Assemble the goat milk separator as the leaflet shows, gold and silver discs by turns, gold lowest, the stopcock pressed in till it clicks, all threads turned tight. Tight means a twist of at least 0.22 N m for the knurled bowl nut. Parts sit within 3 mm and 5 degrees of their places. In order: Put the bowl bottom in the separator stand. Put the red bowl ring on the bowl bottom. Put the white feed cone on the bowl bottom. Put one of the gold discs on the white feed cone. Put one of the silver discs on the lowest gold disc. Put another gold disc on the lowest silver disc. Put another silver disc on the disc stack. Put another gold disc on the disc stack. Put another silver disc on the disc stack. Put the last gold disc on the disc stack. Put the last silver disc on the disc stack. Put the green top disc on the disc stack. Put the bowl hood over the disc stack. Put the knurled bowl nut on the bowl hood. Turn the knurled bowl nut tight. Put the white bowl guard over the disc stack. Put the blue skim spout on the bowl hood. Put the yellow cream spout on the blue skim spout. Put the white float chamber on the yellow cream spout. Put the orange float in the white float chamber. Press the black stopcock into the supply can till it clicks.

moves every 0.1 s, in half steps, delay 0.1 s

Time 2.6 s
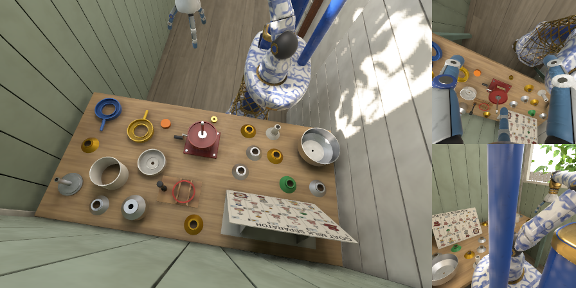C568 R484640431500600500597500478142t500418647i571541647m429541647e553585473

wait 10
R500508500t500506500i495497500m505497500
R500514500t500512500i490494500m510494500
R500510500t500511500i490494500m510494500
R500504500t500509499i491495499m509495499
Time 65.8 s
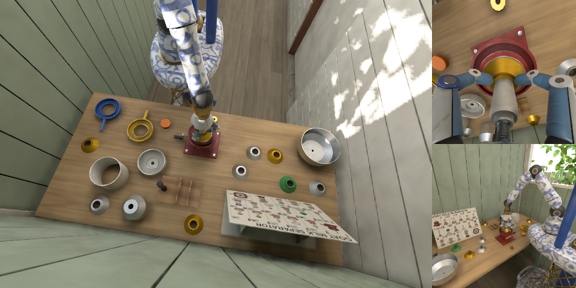C568 R498700349500600500550500414044t500469632i525515632m475515632e476571390

R500484500t500498501i503501501
R500458500
R500430500
R500406500
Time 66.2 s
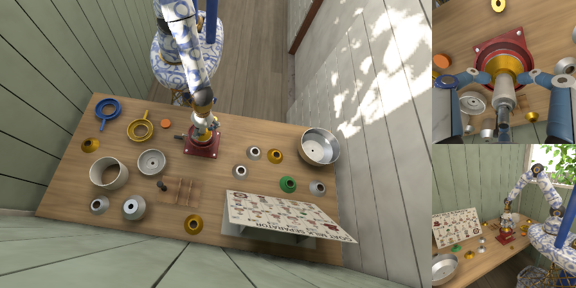C568 R498692349500600500550500413048t500467633i528516633m473517633e474567395

R508394500
R524394497
R550414492
R579444484
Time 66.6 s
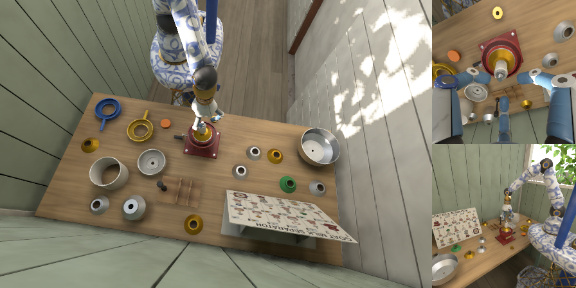C568 R503671348500600499550499413048t500467633i528516633m473517633e473560406

R601476479
R609502479
R607522479
R603536479
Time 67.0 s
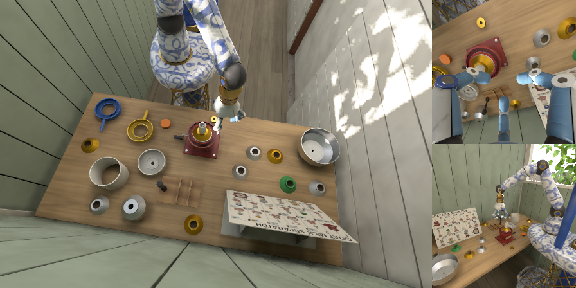C568 R524669343500600500550500413048t500467633i528516633m473517633e482566399

R601548481
R597558481
R591566483
R583574484
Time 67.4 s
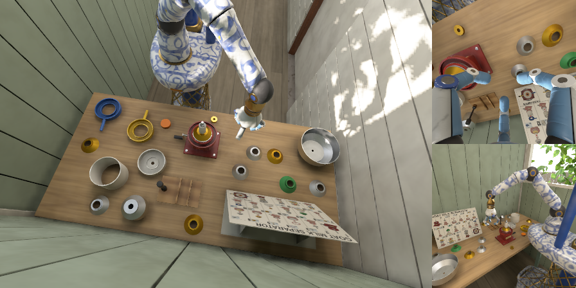C568 R545681339499600501550501413048t500467633i528516633m473517633e495578389

R575584484
R565592487
R556598489
R546604490
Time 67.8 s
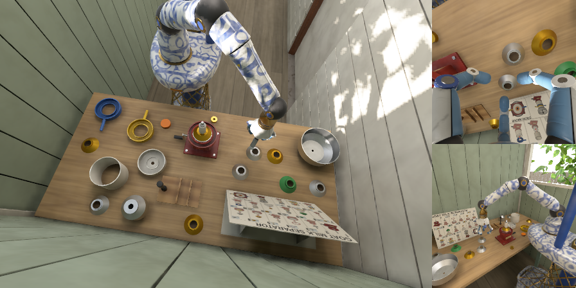C568 R559699336499600501550501413048t500467633i528516633m473517633e507595382

R534606492
R522606495
R512592497
R506570500
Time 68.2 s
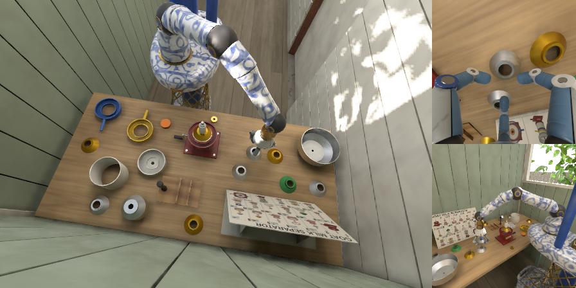C568 R564720335500600501550501414048t500467633i528516633m473517633e514612379

R502542500
R500518500
hold
hold
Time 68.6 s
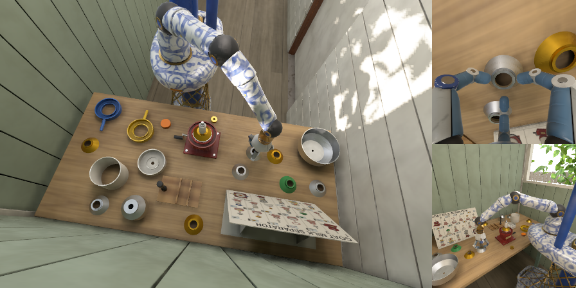C568 R565726335500600500550500414048t500467633i528516633m473517633e515615378

hold
hold
R500514500
R500526500
R500520500
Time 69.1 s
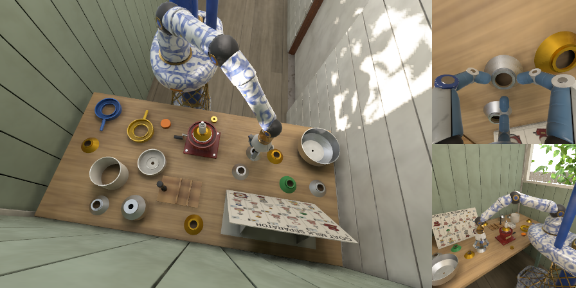C568 R565728335500600500550500414048t500467633i528516633m473517633e515617378

hold
R500500500
hold
Rt500503499i497499500m502498500
Rt500509499i492496500m507495500
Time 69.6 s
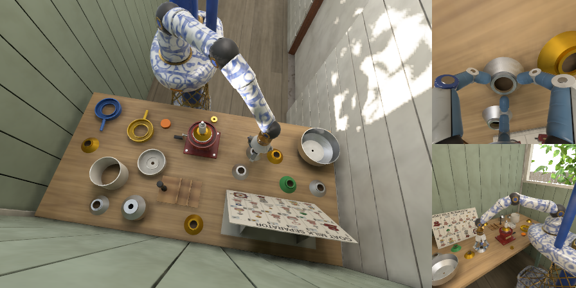C568 R565730335500600500550500414048t500468633i528516633m473516633e515618378

Rt500501500i499500500m501499500
Rt500504499i494497498m506497498
Rt500503498i495497497m505497497
Rt500505498i494496497m506496497
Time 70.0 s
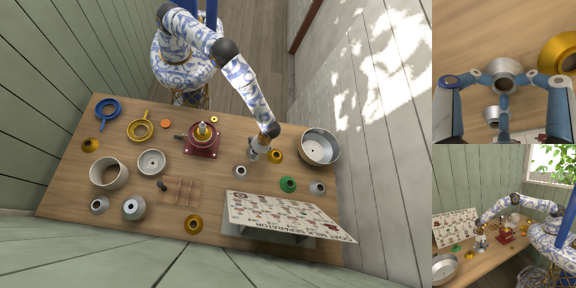C568 R565729335500600500550500414037t500473632i522513632m478513632e515618378

Ri496497499m504497499
hold
Rt500505499i495497498m505497498
R500498500t500505498i494497497m506496497
R500484500t500506498i493496497m507496497
R498464500t500506497i493495496m508495496
R492434502i494496497m507496497
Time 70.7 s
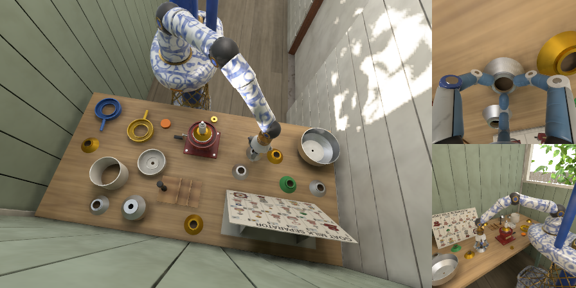C568 R565727335500600500550500414036t500473633i522513632m477513632e515615378

R484412503t500505497m507496496
R468404506t500506497
R452406508i493495496m509495495
R436412511t500507496i492494495m510495494
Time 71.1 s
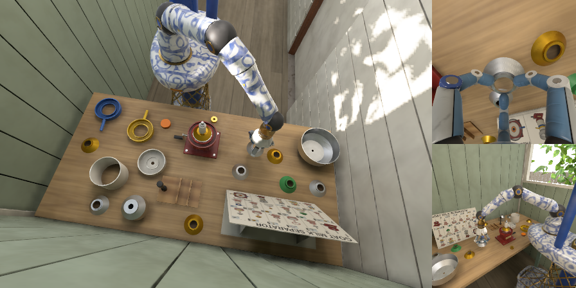C568 R560709336501600499550499414036t500473633i522513632m478513632e508598381

R427420514i491494495m510494494
R421426516
R419428516
R419426516
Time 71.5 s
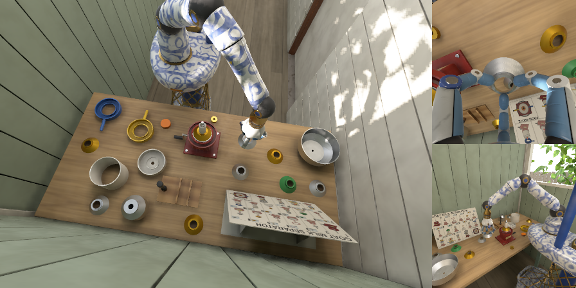C568 R545693339501600499550499414036t500473633i522513632m477513632e496581387

R419428514
R417430514
R413436516
R407448519
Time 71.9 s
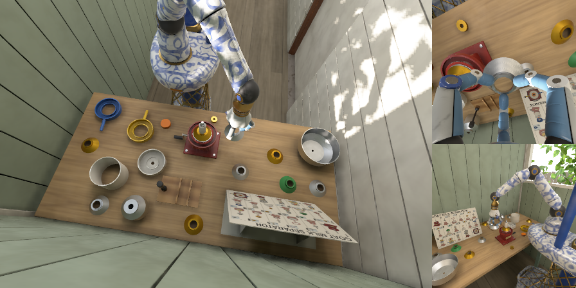C568 R527678342501600499550499414036t500473633i522513632m477513632e483568396

R401464519
R399482517
R403496517
R425502514t500506497i493494496m509496495
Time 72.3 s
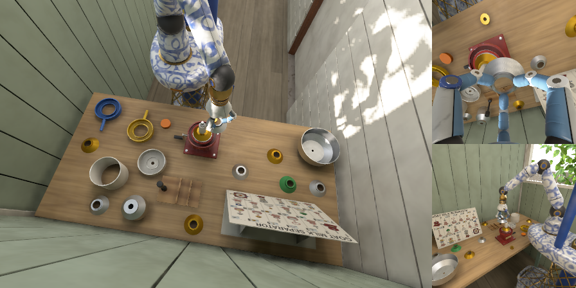C568 R507672346501600499550499414036t500473633i522513632m477513632e473561405

R448502511t500507496m510496494
R474500505t500507497m509496495
Rt500505497i495495497m508497496
hold
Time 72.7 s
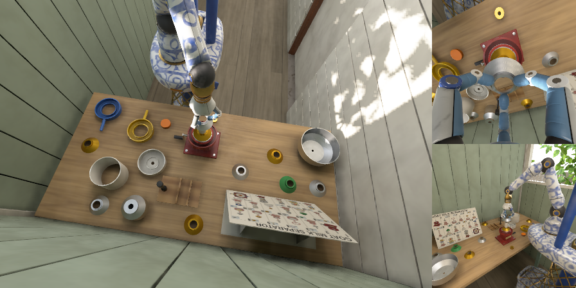C568 R498672348501600500550499413036t500473633i522513632m478513632e471560407

R500500500
Rm507496496
hold
hold
